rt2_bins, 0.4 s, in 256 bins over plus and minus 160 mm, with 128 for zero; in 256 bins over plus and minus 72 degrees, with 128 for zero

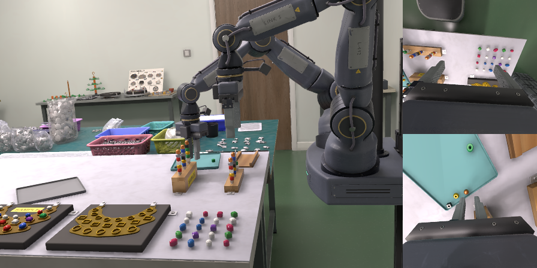R 564 -34 909, 0 0 -100, -91 43 0, 19. L 363 330 1079, 0 0 -100, 0 100 0, 110. Base. Camera 208 1390 1297, 22 -95 -21, -98 -20 -8

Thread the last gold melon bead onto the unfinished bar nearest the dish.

0 150 116 120 128 128 151 210 128 128 128 128 128 128 0 128 128 128
